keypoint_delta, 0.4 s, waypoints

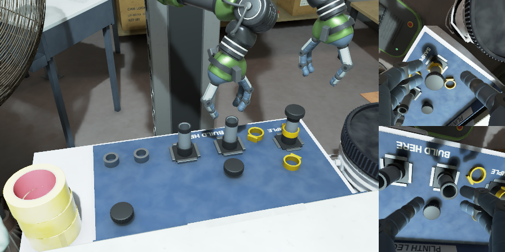R 92 527 727, 7 100 4, 88 -8 47, 50, tips 0 -34 145, 12 33 147, -12 33 147. L 324 470 790, 0 100 0, 69 0 -72, 52, tips 0 35 146, 12 -34 147, -12 -34 147. Base. Camera 663, 0 63 78, 100 0 0

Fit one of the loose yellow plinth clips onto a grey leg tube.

R376464481504498474480503518t500499500i500501500m500501500 L384544487504499496497499503t500500500i500500500m500500500 B500500500
